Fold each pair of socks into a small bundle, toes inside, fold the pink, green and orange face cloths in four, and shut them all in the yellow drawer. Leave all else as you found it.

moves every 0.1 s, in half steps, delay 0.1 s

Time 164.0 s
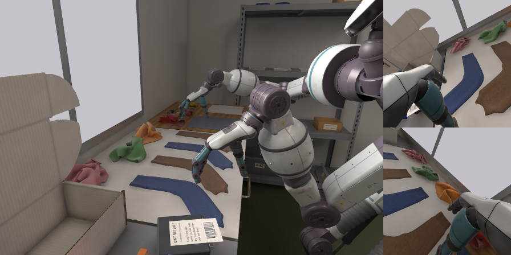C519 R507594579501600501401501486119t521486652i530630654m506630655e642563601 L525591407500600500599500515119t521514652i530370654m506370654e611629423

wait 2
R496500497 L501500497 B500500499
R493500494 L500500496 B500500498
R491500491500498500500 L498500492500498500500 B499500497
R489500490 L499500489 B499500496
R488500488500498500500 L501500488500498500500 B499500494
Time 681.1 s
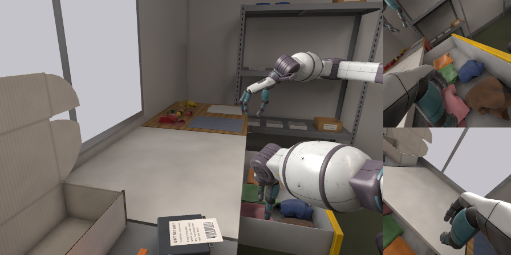C519 R574573525490600500401490505032t521532653i530584655m506584655e698527592 L568634429500600500478500402077t522490653i530392655m506393655e609547310

L487518497t500495500i500504500m500505500
L487520497t500495500i500505500m500505500
L489520499t500496500i500505500m500505500
L493524498t500496500i500505500
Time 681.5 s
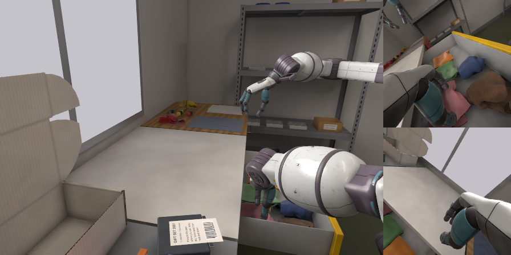C519 R574573525490600500401490505032t521532653i530584655m506584655e698527592 L566638428500600500478500402065t522485653i530398655m506400655e609549311

L499524498t500498500i500501500m500501500e497504505
L503524497t500491499i500505499m500503499
L506520498t500501500i500501500m500501500
L508522498t500495500i500505500m500503500
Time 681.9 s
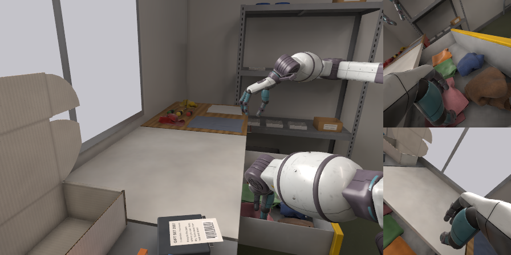C519 R574573525490600500401490505032t521532653i530584655m506584655e698527592 L566643428500600500478500402057t522480653i530402654m506402654e609551312

L506518498t500503500i500499500m500499500
L506514498t500502500m500499500
L504510499i500498500
hold
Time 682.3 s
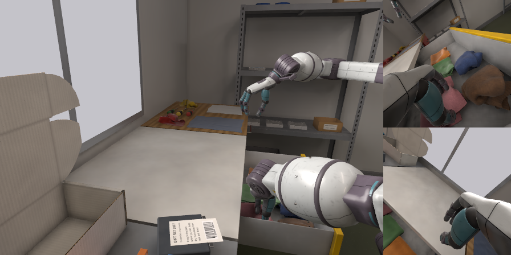C519 R574573525490600500401490505032t521532653i530584655m506584655e698527592 L567646428500600500478500402059t522481653i530402654m506402654e609552311

hold
hold
L502494499
L502482499
L500468500
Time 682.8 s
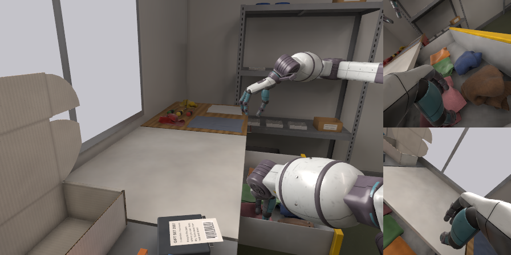C519 R574573525490600500401490505032t521532653i530584655m506584655e698527592 L567643427500600500478500402060t522482653i530401654m506402654e609552311

L500456500
L500440500e498466492
L500428500
L499422502
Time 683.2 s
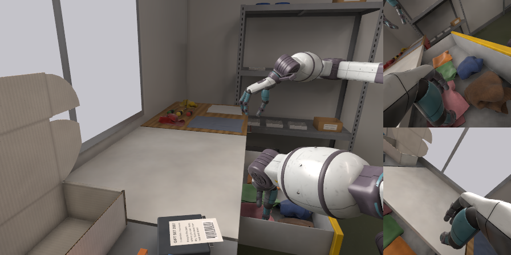C519 R574573525490600500401490505032t521532653i530584655m506584655e698527592 L567633428500600500479500402060t522482653i530401654m506402654e610546309

L500426500
L500450500
hold
hold
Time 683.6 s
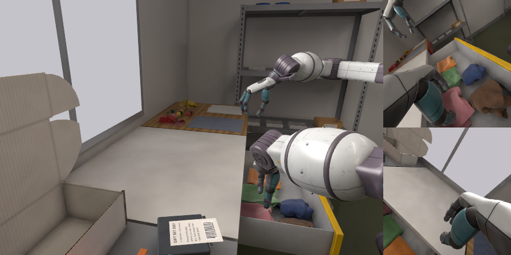C519 R574573525490600500401490505032t521532653i530584655m506584655e698527592 L567623427500600500478500402060t522482653i530401654m506402654e610542307

L498500501
hold
R500494500e500508500 L500496500
R500482500e499520498 L501484502e510524497
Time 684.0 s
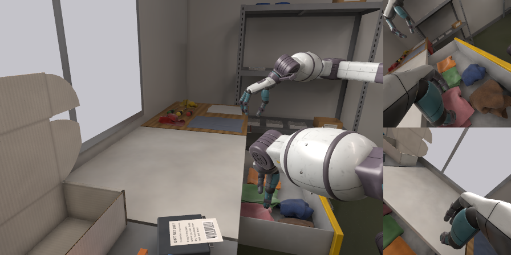C519 R574573525490600500401490505032t521532653i530584655m506584655e698528592 L567623428500600500478500402060t522482653i530401654m506402654e610542307

R500468500e498522494 L499468502e518538497
R500454500501500502500e498514492 L498454501501500502500e523536500
R499440498e495506491 L498442501e521520502
R500440500e495498489 L500442500e518510505
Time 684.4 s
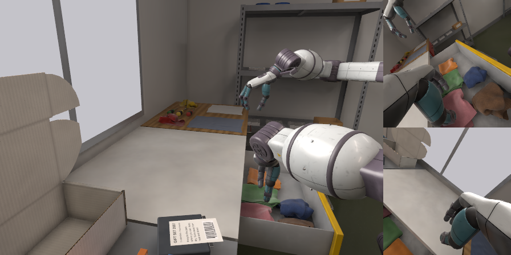C519 R574564525489599500401489505032t521532653i530584655m506584655e697531591 L567614428499600501478500402060t522482653i530401654m506402654e614548307

R500448500e495490491 L500448500e515498508
R498454501e497484490 L498454501e513488509
R499454498e499480490 L498456501e513484509
R500450500501500502500e501478489 L500452500e513484511
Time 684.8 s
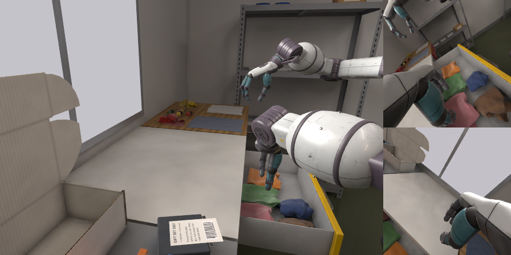C519 R574553524489599500401489505032t521532653i530584655m506584655e697528589 L566603428499600501479500402060t522482653i530401654m506402654e617546308

R500452500e501478489 L500452500e515482510
R500456500e501478487 L502454501e516482512
R500456500e500478485 L501456502e516482514
R500460500e502482483 L500460500e519486516
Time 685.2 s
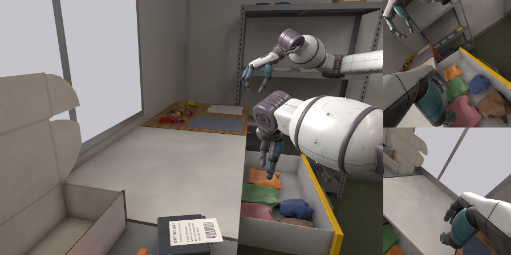C519 R574544525489599501401489504032t521532653i530584655m506584655e697523586 L566594428499600501479501402060t522482653i530401654m506402654e620543311

R500468500e501488481 L502470499e522490519
R500484500499500498500e502496479 L504484501e524498520
R501502502e501514481 L504500499498500499500e522516519
R500510500499500498500e499520488 L504508499
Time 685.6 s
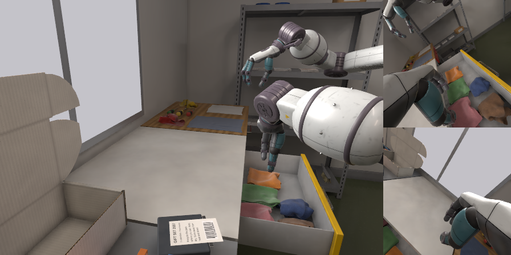C519 R574539525489599500401489505032t521532653i530584655m506584655e698522583 L567589428499600501479500402060t522482653i530401654m506402654e625542314

hold
hold
hold
hold
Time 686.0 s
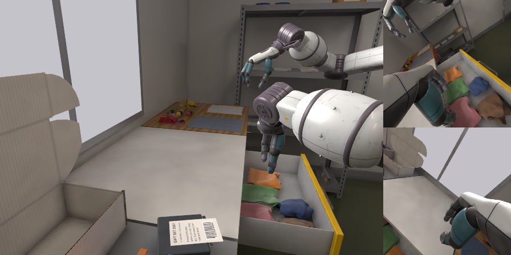C519 R574541525490600500401490504032t521532653i530584655m506584655e698524582 L567591427500600500479500402060t522482653i530401654m506402654e625544315

R513512486501500504500t500501500m500499500
R524528473500500508500t500502500i500498500m500498500
R540550456501500512500t500505500m500499500
R550556447500500516500t501508498i500496499m500499499
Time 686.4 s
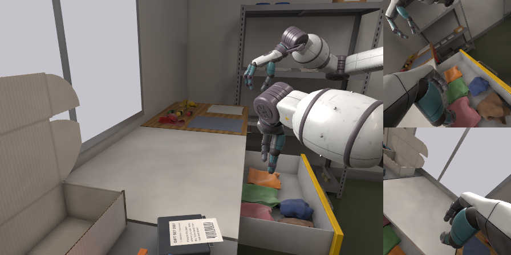C519 R578546520486599501401486505028t521534653i530583655m506583654e702527583 L567591427500600500479500402060t522482653i530401654m506402654e625544315

R556564439500500516500t500501500i500499500m500499500
R556564439498500517500t500503500i500497500m500498500
R556564439498500517500t500498501i500500501m500500501
R557566441500500516500t500501500i500497500m500497500e545538496
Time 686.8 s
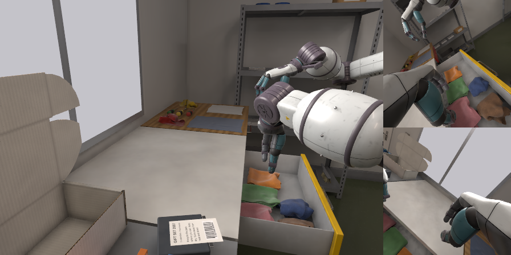C519 R590560506472596501404472505023t522537653i530580655m506582655e712536583 L567590427500600500479500402060t522482653i530401654m506402654e625544315

R559566443500500516500t500502499m500499499e542540493
R560564445500500516500t500507498i500495498m500497499e541544489
R562566444500500515500t500501500i500498500m500497500e541552485
R560562445502502514500i500499500m500500501e538554479
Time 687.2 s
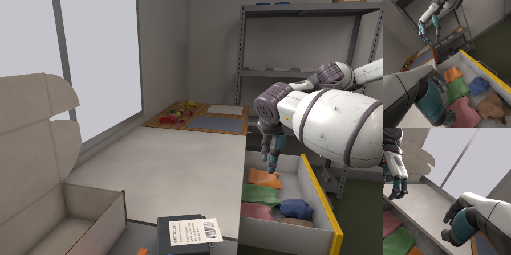C519 R601573495462592502408462505016t522541652i530576654m506578654e720544581 L567590427500600500479500402060t522482653i530401654m506402654e625544315

R561562444502502514500t501507499i500495499m500498500e539558475
R561562444500502516500t500500501i500499500m500498500e542562472
R563562443500504516500t500499500m500499500e545564469
R564560445500504515500t500503499i500498500m500498499
